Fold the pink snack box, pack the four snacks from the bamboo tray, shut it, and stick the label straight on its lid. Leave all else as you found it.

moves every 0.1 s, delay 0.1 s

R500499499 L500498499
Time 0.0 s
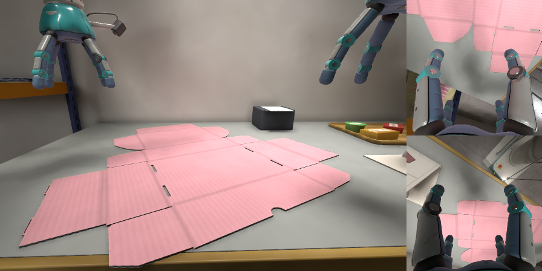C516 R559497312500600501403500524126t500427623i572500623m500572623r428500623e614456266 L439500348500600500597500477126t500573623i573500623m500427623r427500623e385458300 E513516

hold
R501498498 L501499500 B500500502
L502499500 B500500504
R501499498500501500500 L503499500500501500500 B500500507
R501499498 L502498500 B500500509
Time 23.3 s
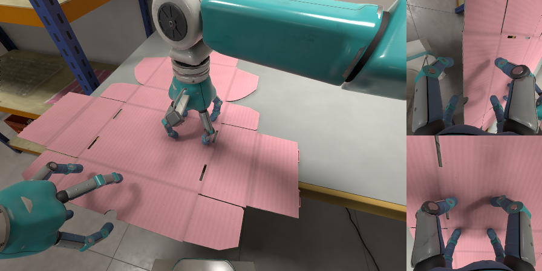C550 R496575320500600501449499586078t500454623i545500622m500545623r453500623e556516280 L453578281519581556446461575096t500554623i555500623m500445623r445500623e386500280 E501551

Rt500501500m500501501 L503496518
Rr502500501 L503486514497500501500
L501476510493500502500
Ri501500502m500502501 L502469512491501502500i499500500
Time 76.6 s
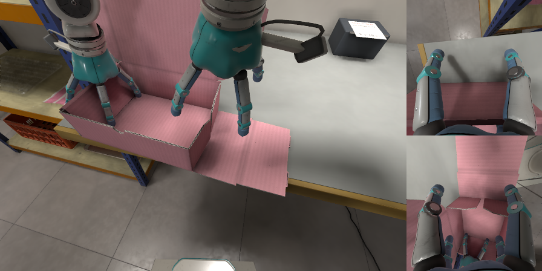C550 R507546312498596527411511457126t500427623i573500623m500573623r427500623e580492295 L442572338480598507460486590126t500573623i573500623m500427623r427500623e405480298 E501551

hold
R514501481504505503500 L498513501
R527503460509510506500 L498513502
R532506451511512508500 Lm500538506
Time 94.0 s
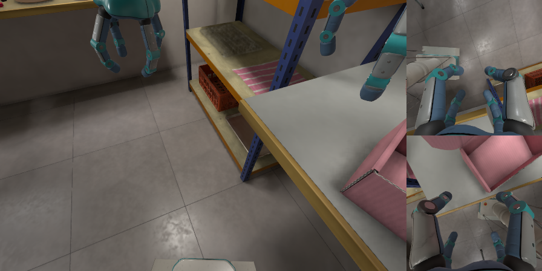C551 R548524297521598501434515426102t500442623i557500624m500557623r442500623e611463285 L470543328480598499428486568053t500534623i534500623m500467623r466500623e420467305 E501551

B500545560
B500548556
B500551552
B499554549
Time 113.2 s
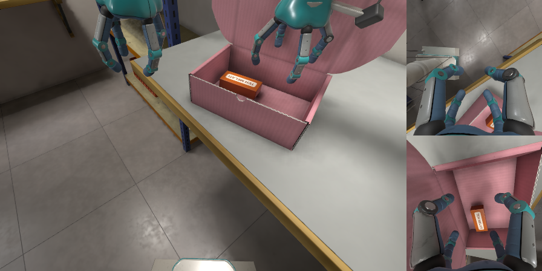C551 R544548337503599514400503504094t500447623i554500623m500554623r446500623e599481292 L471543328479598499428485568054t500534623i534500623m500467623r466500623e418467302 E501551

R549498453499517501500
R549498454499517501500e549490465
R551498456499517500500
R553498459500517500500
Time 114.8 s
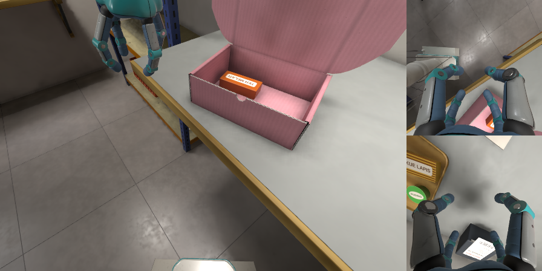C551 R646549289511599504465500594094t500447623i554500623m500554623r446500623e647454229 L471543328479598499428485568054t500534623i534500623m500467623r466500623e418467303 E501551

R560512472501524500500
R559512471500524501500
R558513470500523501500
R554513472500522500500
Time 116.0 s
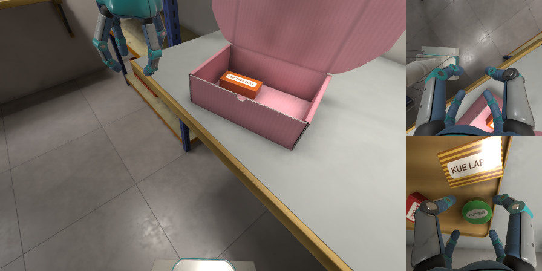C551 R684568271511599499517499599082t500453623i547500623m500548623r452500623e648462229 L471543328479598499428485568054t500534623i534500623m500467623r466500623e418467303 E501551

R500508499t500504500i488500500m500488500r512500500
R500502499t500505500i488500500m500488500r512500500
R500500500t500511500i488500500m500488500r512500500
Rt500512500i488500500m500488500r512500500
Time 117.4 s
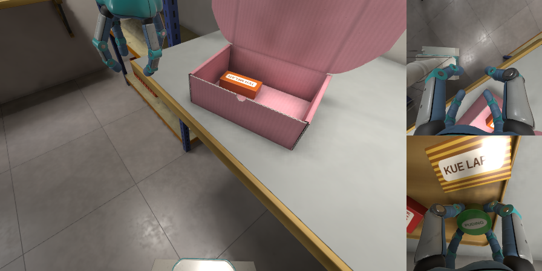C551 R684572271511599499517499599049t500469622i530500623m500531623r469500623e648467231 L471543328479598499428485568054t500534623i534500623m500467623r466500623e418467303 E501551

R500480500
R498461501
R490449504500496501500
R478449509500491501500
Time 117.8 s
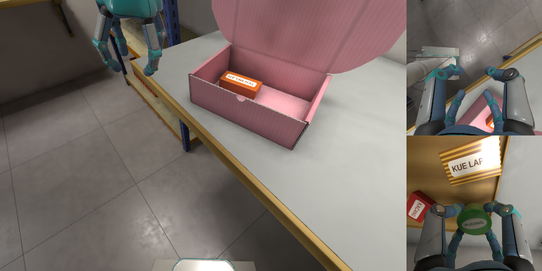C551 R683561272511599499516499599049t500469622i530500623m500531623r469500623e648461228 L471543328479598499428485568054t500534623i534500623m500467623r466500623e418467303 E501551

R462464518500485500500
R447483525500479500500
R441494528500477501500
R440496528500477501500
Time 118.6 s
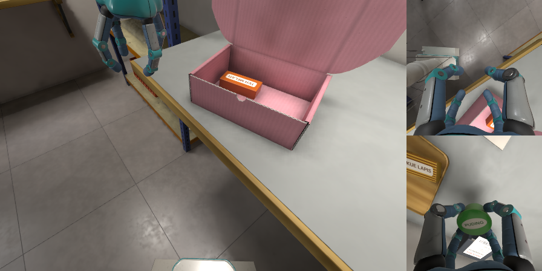C551 R639548291509599505458499591049t500469622i530500623m500531623r469500623e647453229 L471543328479598499428485568054t500534623i534500623m500467623r466500623e418467303 E501551

R436498515500479501500e497516526
R435498514500479500500e495520530
R435499512500479500500
R435498513500479501500
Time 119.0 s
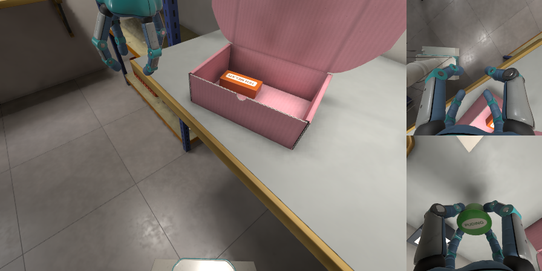C551 R611547298507599508432499573049t500469622i530500623m500531623r469500623e646460240 L471542328479598499428485568054t500534623i534500623m500467623r466500623e418467303 E501551

R435498513500479501500
R436499515500479500500
R437499519500480500500
R439498523500481500500e466519548
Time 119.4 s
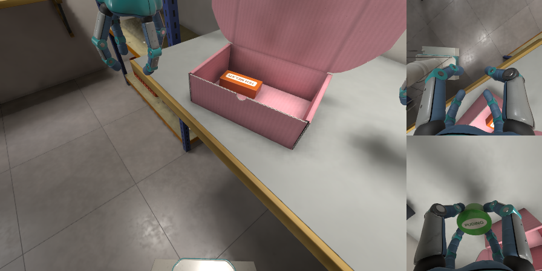C551 R584547305504599509412499548049t500469622i530500623m500531623r469500623e639470257 L471542328479598499428485568054t500534623i534500623m500467623r466500623e418467303 E501551

R440498527501482501500e460514547
R442497531501483501500
R443497532500484500500
R443497532500484500500
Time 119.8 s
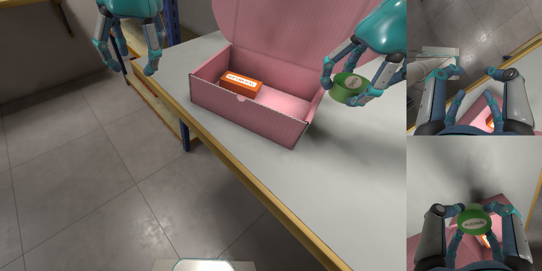C551 R558547318501599510403499524049t500469622i530500623m500531623r469500623e623478277 L471543328479598499428485568054t500534623i534500623m500467623r466500623e418467302 E501551

R443498533501483500500
R443497533501483500500
R443497533500484501500
R445500531500484501500
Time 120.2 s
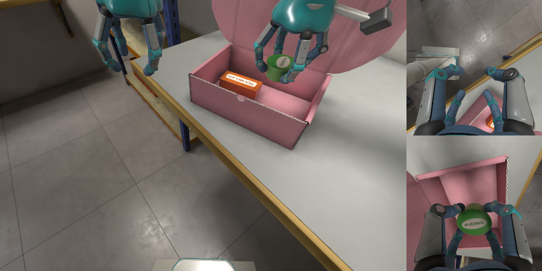C551 R533546332499599510400499499049t500469622i530500623m500531623r469500623e600481292 L471543328479598499428485568054t500534623i534500623m500467623r466500623e418467302 E501551

R455516523501487500500
R468534514501491500500
R483547505
R494548500501499501500
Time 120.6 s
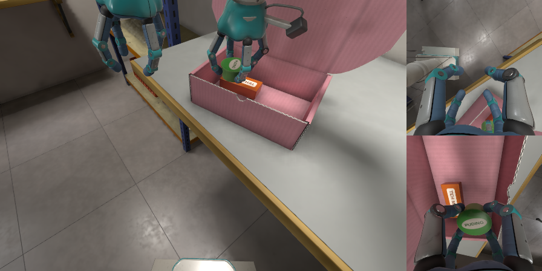C551 R516556341497600509402499482049t500469622i530500623m500531623r469500623e578486296 L471543328479598499428485568054t500534623i534500623m500467623r466500623e418467302 E501551

R500538498e489519495
R501525499501500500500
R501511499
R500503499
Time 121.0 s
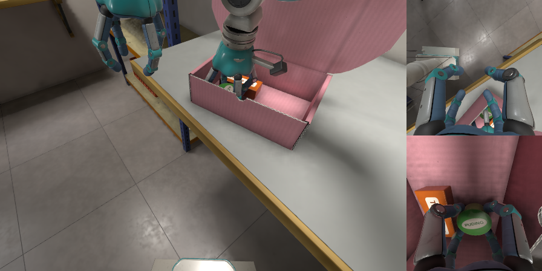C551 R515571341497599510402499482049t500469622i530500623m500531623r469500623e572494294 L471543328479598499428485568054t500534623i534500623m500467623r466500623e418467302 E501551

hold
hold
Rt500506498i488501497m501488497r512501497
Rt500502499i496500499m500496499r504500499
Rt500499500i501500500m500501500r499500500
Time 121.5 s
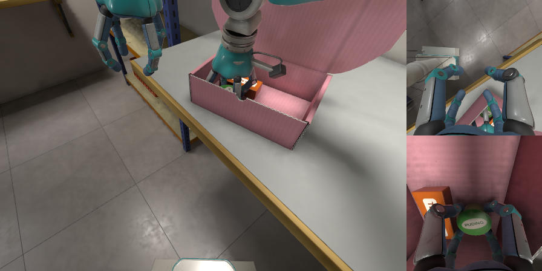C551 R515572341497599510402499482049t500469622i531500623m500531623r469500623e571495293 L471543328479598499428485568054t500534623i534500623m500467623r466500623e418467302 E501551

Rt500498500i502500500m500502500r498500500
Rt500497500i503500500m500503500r497500500
Rt500496500i504500500m500504500r496500500
Rt500488501i512500500m500512500r488500500
Rt500480501i520500500m500519500r480500500
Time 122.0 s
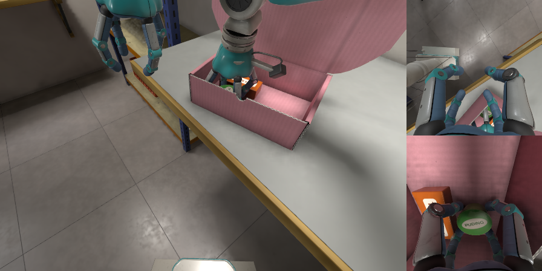C551 R515572341497599510402499482057t500465622i535500623m500535623r465500623e571495293 L471543328479598499428485568054t500534623i534500623m500467623r466500623e418467302 E501551

Rt500479501i522500500m500521500r478500500
Rt500486500r480500499
Rm500512498r489500499
Rm500508498r496500499
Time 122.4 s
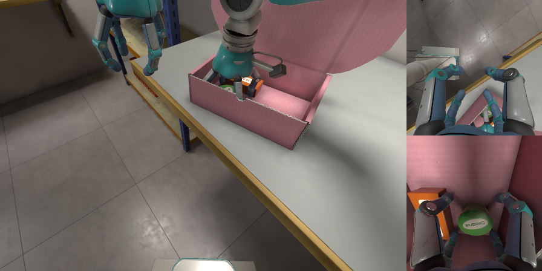C551 R515572341497599510402499482097t500444624i556500623m500555624r443500623e571495293 L471543328479598499428485568054t500534623i534500623m500467623r466500623e418467302 E501551

Rm500506499
Rm500504499r501500500
Rt500499499
hold
Rt500498499
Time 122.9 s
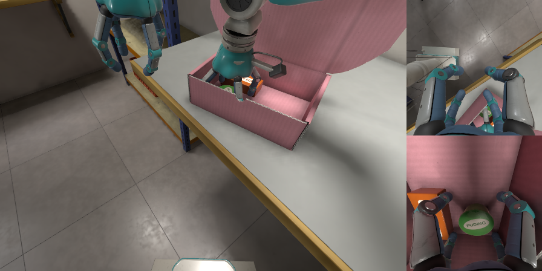C551 R515572341497599510402499482103t500443623i558500623m500559623r442500623e571495293 L471543328479598499428485568054t500534623i534500623m500467623r466500623e418467302 E501551

Rt500499500m500502500
R500498499
R500493499m500501500
R500484499
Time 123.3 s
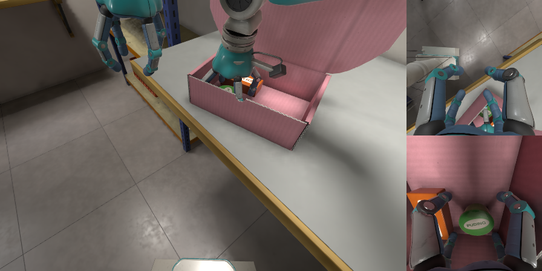C551 R515572341497599510402499482105t500442623i558500623m500560623r442500623e571495293 L471543328479598499428485568054t500534623i534500623m500467623r466500623e418467302 E501551

R500462499m500499500
R503445498500501500500
R516448491500504500500m500499500
R532464481500508500500m500498500
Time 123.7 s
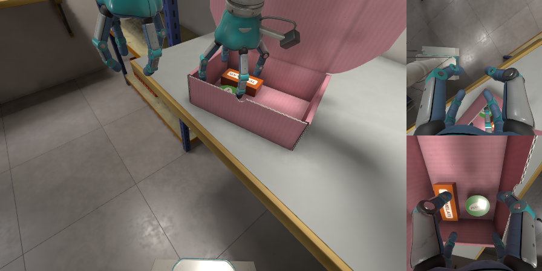C551 R516555340497599510401499483104t500442623i558500623m500560623r442500623e576488296 L471543328479598499428485568054t500534623i534500623m500467623r466500623e418467302 E501551

R547481473500511500500e555486491
R554493469500513500500
R557498466499514500500
R557498466499514500500
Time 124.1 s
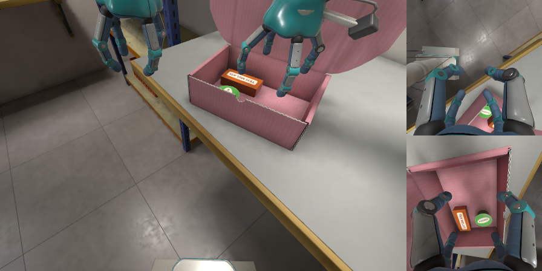C551 R537548329499599511400499500103t500442623i558500623m500558623r442500623e598481292 L471543328479598499428485568054t500534623i534500623m500467623r466500623e418467302 E501551

R557498466500514500500
R557498467500515500500
R558497467500515500500
R558497469500515500500
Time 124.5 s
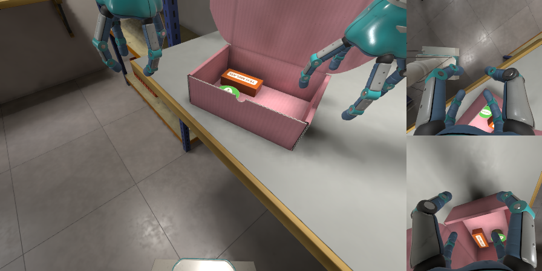C551 R561548315501599512402498522103t500442623i558500623m500558623r442500623e621479278 L471543328479598499428485568054t500534623i534500623m500467623r466500623e418467302 E501551

R559498472500515500500
R561498476499516500500
R563499480499517500500
R564499483500517499500
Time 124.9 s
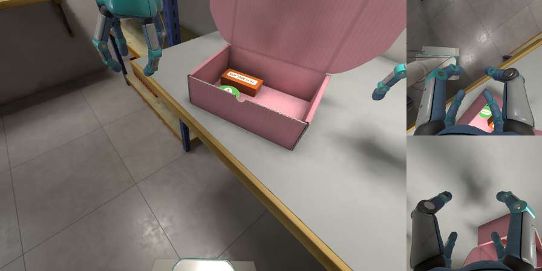C551 R587547304503599511410498544103t500442623i558500623m500558623r442500623e638471259 L471543328479598499428485568054t500534623i534500623m500467623r466500623e418467303 E501551

R564499485500518499500
R564498486500518500500
R564499486501518500500
R564500484501518500500
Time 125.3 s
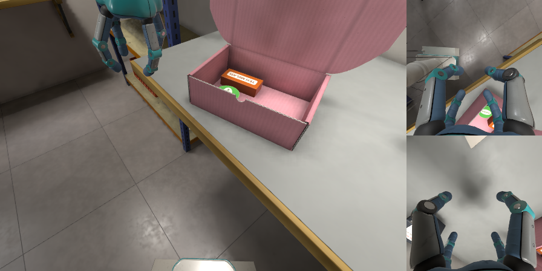C551 R615547298506599510425498566103t500442623i558500623m500558623r442500623e646461240 L471543328479598499428485568054t500534623i534500623m500467623r466500623e418467303 E501551

R562502479500519500500
R559504473500521500500
R555506466500521499500
R551509460500521499500
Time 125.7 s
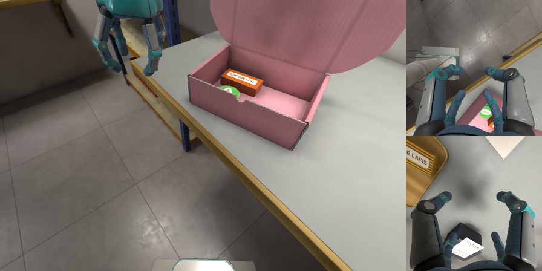C551 R641549288508599508447497585103t500442623i558500623m500558623r442500623e647453228 L471543328479598499428485568054t500534623i534500623m500467623r466500623e418467303 E501551

R546512455500522500500
R542513451501522500500
R540513450501521500500
R536513452500520500500
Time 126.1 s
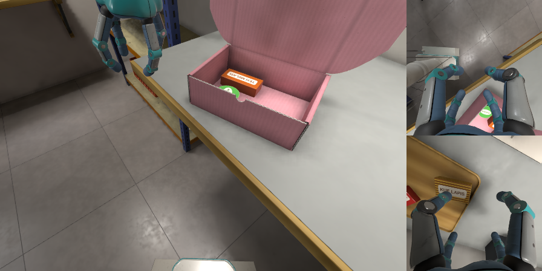C551 R661555268511599506477497597103t500442623i558500623m500558623r442500623e646446220 L471543328479598499428485568054t500534623i534500623m500467623r466500623e418467303 E501551

R523508470500513500500
R508502489
hold
hold
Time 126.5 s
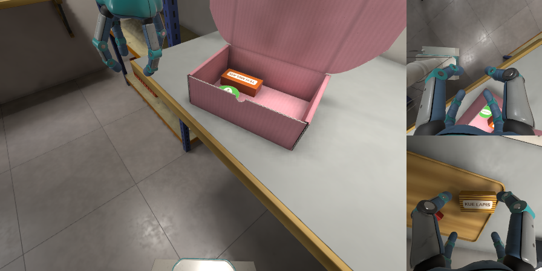C551 R669558258511599504492496600103t500442623i558500623m500558623r442500623e646445218 L471543328479598499428485568054t500534623i534500623m500467623r466500623e418467303 E501551

R498518500500501500500t500504500i496500500m500495500r505500500
R497536501t500512500i488500500m500487500r513500500
R498534500500501500500
R499519500t500509500i488500500m500487500r512500500
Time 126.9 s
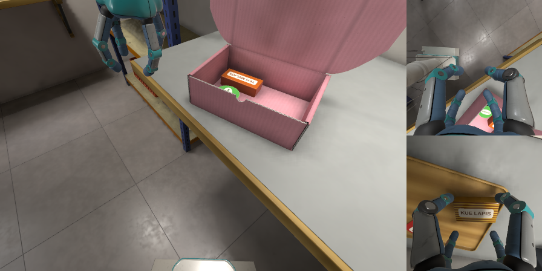C551 R668568258511599504493497600089t500449623i552500623m500551623r449500623e647451220 L471543328479598499428485568054t500534623i534500623m500467623r466500623e418467303 E501551

R499508499t500505500i488500500m500488500r512500500
Rt500503500i488500500m500488500r512500500
R501500499t500504500i499500500m500499500r512500500
Rt500496500i497500500m500498500r502500500
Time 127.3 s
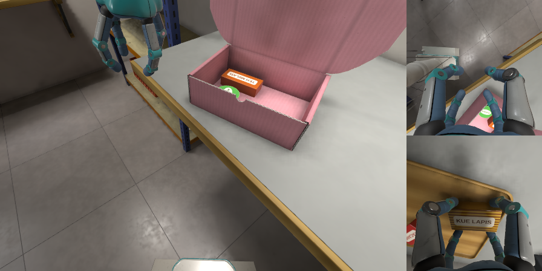C551 R668572258511599504494496600073t500455623i543500623m500541623r459500623e648456222 L471543328479598499428485568054t500534623i534500623m500467623r466500623e418467303 E501551

Rt500501500i491500499m500492499r506500499
Rt500505500i483500497m500485497r512500497
Rt500508499i482500496m500483496r516500496
Ri483500497m500484497
Rm500485497r514500497
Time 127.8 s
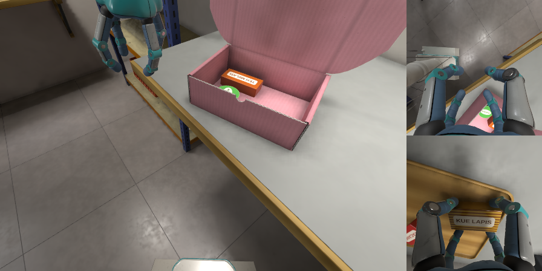C551 R668572258511599504494497600071t500455623i542500623m500540623r461500623e648456222 L471543328479598499428485568054t500534623i534500623m500467623r466500623e418467303 E501551

hold
R500496500
R500481500
R499464501
R494451508
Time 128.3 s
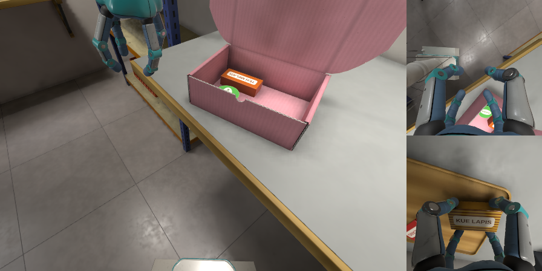C551 R668567258511599504494497600070t500455623i542500623m500539623r462500623e647453221 L471543328479598499428485568054t500534623i534500623m500467623r466500623e418467302 E501551

R486449518
R475464532500499500500
R466482544499498500500
R460493550499498500500
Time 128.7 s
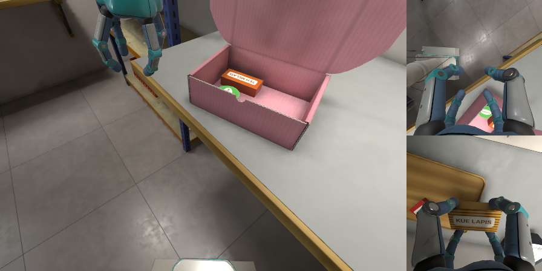C551 R660550268512599504493497600070t500455623i542500623m500539623r462500623e645442218 L471543328479598499428485568054t500534623i534500623m500467623r466500623e418467303 E501551

R457495548500498500500
R452496542e503521527
R447496537501499500500
R443496531501498500500
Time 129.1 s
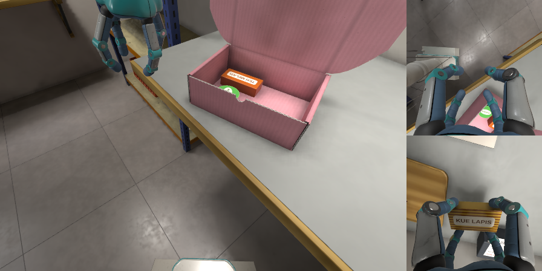C551 R641548288512599504490497599070t500455623i542500623m500539623r462500623e647451227 L471543328479598499428485568054t500534623i534500623m500467623r466500623e418467303 E501551

R440498522
R437498516500498501500
R436499513
R436499512500499500500
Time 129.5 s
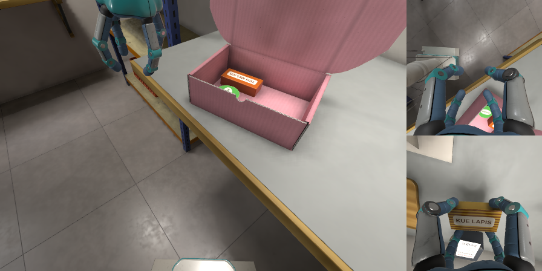C551 R615547297511599505488497599070t500455623i542500623m500539623r462500623e646460240 L471542328479598499428485568054t500534623i534500623m500467623r466500623e418467303 E501551

R436499513500499500500
R437498515500498500500
R439498518e471522548
R441498524500499500500
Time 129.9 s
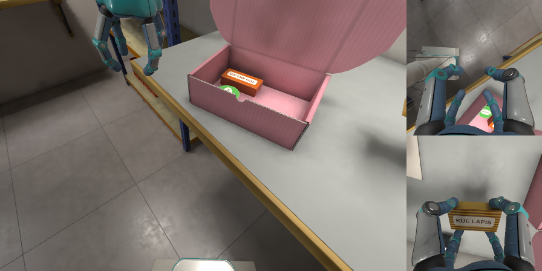C551 R588547304511599505486497599070t500455623i542500623m500539623r462500623e639472257 L471543328479598499428485568054t500534623i534500623m500467623r466500623e418467303 E501551

R444498531500498500500m501486498r512499498
R447497537
R450497541501498501500m501486498r512499498
R452497543i484499497m501486497r512499498
